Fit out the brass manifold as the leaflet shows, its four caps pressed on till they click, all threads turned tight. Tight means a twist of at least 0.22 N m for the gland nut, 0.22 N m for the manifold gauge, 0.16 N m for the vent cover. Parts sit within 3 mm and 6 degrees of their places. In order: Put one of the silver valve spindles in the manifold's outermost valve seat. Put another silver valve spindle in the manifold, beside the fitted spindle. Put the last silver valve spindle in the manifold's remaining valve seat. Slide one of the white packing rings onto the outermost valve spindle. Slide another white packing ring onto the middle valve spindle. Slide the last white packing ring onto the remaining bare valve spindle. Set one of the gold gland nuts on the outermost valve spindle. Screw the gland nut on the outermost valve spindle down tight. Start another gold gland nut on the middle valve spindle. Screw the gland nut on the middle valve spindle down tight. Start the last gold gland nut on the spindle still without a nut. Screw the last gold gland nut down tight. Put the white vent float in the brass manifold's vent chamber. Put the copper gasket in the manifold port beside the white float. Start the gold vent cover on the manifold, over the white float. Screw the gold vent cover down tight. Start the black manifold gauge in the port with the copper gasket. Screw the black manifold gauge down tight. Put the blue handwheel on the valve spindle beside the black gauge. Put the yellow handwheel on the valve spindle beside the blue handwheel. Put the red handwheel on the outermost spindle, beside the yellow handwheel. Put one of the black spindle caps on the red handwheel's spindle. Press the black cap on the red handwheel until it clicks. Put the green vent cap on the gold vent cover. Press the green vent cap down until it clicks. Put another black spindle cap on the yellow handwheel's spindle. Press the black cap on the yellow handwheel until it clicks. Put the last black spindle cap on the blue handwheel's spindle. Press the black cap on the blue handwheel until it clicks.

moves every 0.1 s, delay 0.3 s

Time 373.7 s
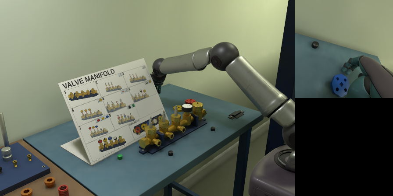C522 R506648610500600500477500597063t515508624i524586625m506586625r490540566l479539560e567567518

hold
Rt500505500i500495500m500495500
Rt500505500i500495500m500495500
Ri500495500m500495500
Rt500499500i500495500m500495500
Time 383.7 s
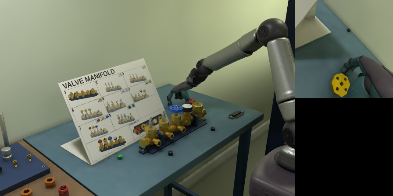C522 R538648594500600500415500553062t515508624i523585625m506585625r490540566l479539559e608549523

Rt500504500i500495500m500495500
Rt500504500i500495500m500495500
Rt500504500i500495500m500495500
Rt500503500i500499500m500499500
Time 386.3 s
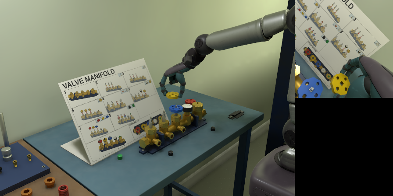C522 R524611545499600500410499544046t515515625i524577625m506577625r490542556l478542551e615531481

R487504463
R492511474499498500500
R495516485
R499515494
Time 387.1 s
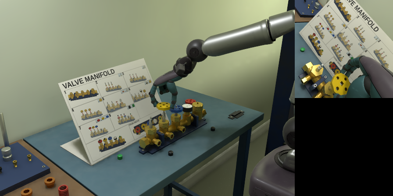C522 R515614522500600500408500540046t515515625i524577625m506577625r490542556l478542551e616530477

hold
hold
R502499501
hold
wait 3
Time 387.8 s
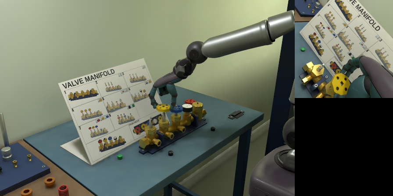C522 R515614522500600500408500540046t515515625i524577625m506577625r490542556l478542551e616530477

R502500500
R503500500
R503502500
R502504500
R501506500
R501506500
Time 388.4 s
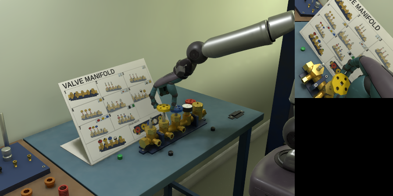C522 R515614522500600500408500540046t515515625i524577625m506577625r490542556l478542551e616530477

R501506500
R502506500
R502506500
R501506500
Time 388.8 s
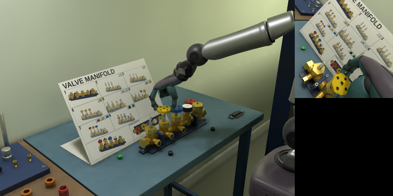C522 R515616522500600500408500540046t515515625i524577625m506577625r490542556l478542551e615530478

R501506500501501500500
R501506500
R501506500
R501506500
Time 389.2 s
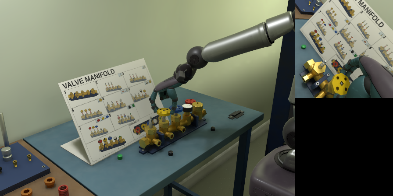C522 R515619522500600500408500540046t516515625i524577625m506576625r490542556l478542551e615530479

hold
hold
R501499500
hold
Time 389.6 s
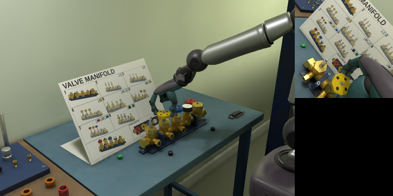C522 R515621522500600500409500541046t516515625i524576625m506576625r490542556l478542551e614530479

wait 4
Rt500511498i500495499m500495499
R502498500t500503500i500498500m500499500
R502497500t500499500i500501500m500501500
R502494500t500497500i500504500m500503500
R501487500t500495500i500506500m500506500r500500501
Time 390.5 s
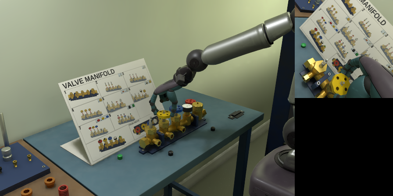C522 R515621522500600500409500541047t515514624i524577625m506577625r490542556l478542551e614530479

R501480501t500493500i500508500m500508500r500498503l500498504
R504477505t500496500i500505500m500506500r500498506l500499503
R508478511499500500500l501498504
R513483523499501499500t500501500l501498503
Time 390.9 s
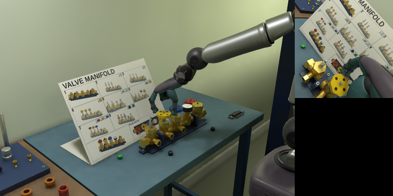C522 R515618522500600501409500541056t515510625i524582625m506582625r490542557l478541552e615530478

R517488533499502499500r500500502l501499503
R521496545499503499500r500500502
R525503552499503499500r500500502l500500502
R526510558500504499500r500500502
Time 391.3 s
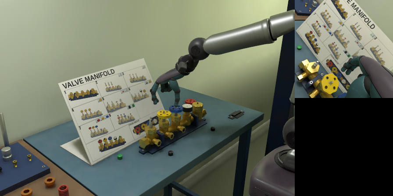C522 R519611528501600500409501542063t515508625i524585625m506586625r490540563l479538557e617530477

R526515559500504499500r500500502
R525518560500504500500
R525520560500504500500l501501501
R525522559500505500500
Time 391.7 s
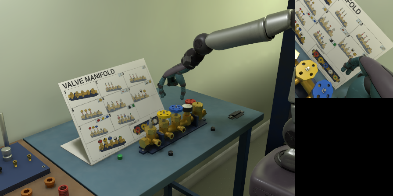C522 R527614547502600499411502545062t515508625i524585625m506586625r490540565l478538559e614531483

R525523558501505500500
R525524558501505501500
R525524558501505501500
R525525557501505501500
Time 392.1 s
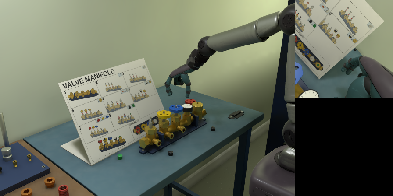C522 R535621568502600498413503550062t515508625i524585625m506586625r490540566l479539560e611534495

R525525557501505501500
R525525556501505501500
R524524554501505501500
R522521549501505501500
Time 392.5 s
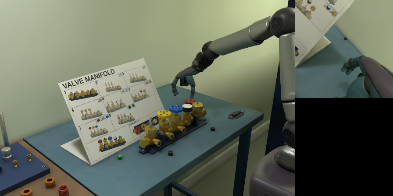C522 R544630589501600499417501555062t515508625i524585625m506586625r490540566l479539560e611539510

R519519542501504501500
R515515533501503500500
R512511524501502500500
R507506514
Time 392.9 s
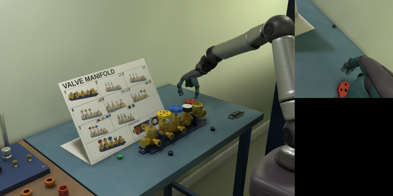C522 R551638607500600499420500560062t515508625i524585625m506586625r490540566l479539560e612547522

hold
hold
hold
hold
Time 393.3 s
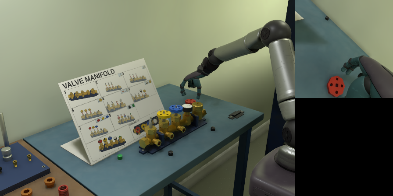C522 R554641613500600500421500561062t515508625i524585625m506586625r490540566l479539560e612551527

R501499499
hold
R500499498
hold
R500499498
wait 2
R500507500
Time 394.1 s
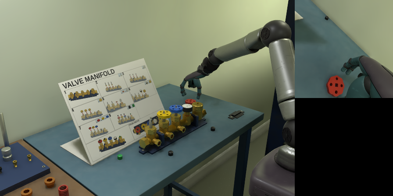C522 R554641613500600500421500561062t515508625i524585625m506586625r490540566l479539560e612551527

R499515501500501500500
R499520501
R499518500
R500511499
hold
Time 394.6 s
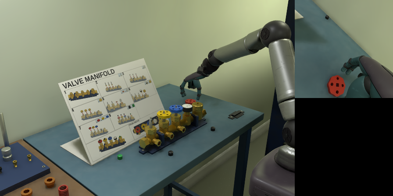C522 R554644613500600500421500562062t515508625i524585625m506586625r490540566l479539560e612552529

hold
hold
Rt500505500i500495500m500495500
hold
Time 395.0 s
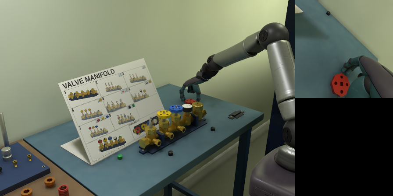C522 R554648614500600500421500562062t515508625i524585625m506586625r490540566l479539560e612553530

Ri500495500m500495500
Rt499504500i500495500m500495500
Ri500495500m500495500
Rt500504500i500495500m500495500
Rt500502500i500499500m500499500
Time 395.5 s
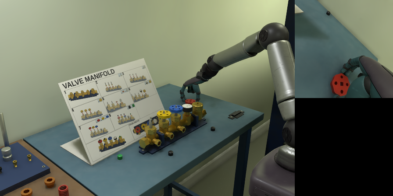C522 R554648614500600500421500562052t515513625i524580625m506580625r490540566l479539560e612553530

Rt501508499i499498499m500497499r500500498l500500499
R501500499t501514498i499495499m500495498r500500497l500500497
Rt501515498i499493499m500494498
R501498499t501515498i499491499m500492498r500500497l501500497
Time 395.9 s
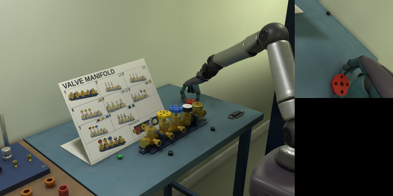C522 R554648614500600500421500562048t515514625i524577625m506578626r490540566l479539560e612553530

R500492499r500500497
R500484498r500500497l501501498
R498476495r500500497l500500498
R496472489500501500500
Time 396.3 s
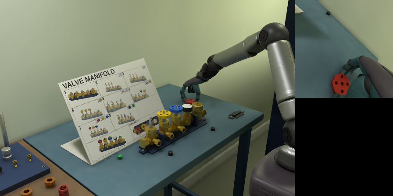C522 R554648614500600500421500562046t515515624i524576625m506577625r490540562l479539556e612553530

R491471478500503500500i500492499r500501497l500500498
R485471467500505500500
R479471456500507500500
R476473448500508500500r500501499l500501499
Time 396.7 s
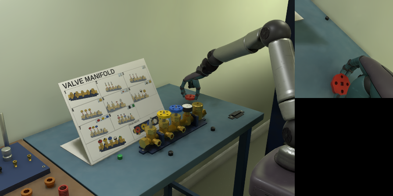C522 R553639610500600500422500563046t515515624i524576625m506577625r490540559l479540553e611549524

R474474444500508500500
R474476442500508500500
R474476442500508500500r500501499l500501499
R474477442499509500500
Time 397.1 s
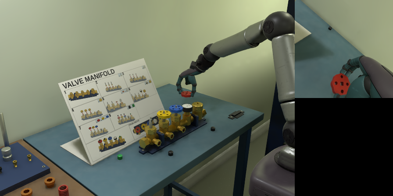C522 R545630594500600500428500570046t515515624i524576625m507577625r490541557l478541552e607539508

R473477442499509500500
R472477442499509500500
R471477443499509499500
R471478444499509499500
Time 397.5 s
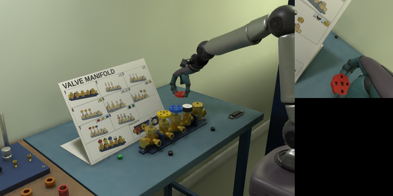C522 R535622574500600500436500577046t515515624i524576625m507577625r490542556l478542551e605534491

R471480443499509500500
R470482443500509500500
R471483442500509500500
R471485441500509500500
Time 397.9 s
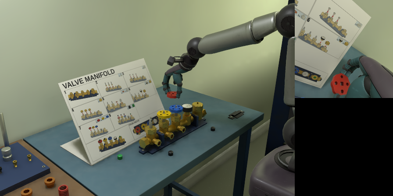C522 R524615554500600499444501583046t515515624i524576625m507577625r490542556l478542551e606532480

R472487440500509500500
R472490440500508501500
R475493444500508501500
R478497448500507501500
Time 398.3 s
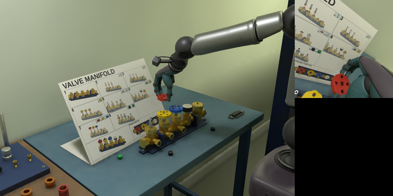C522 R514609533500600500453501589046t515515624i524576625m507577625r490542556l478542551e606531475

R483503458500506500500
R487509467500504500500
R493514480500503500500
R497516489
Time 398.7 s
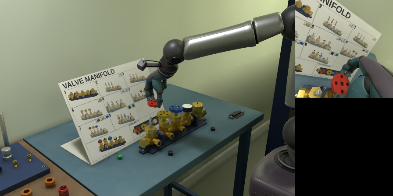C522 R505608515500600500461500592046t515515624i524576625m507577625r490542556l478542551e602532473

R500513496
hold
hold
hold
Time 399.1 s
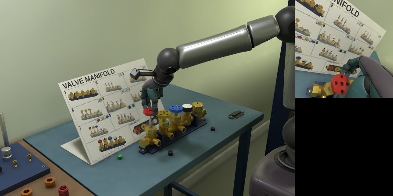C522 R503613509500600500464500593046t515515624i524576625m507577625r490542556l478542551e599533472

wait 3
R502499501
hold
hold
R502499500500501500500
R502499500500502500500
R502501500
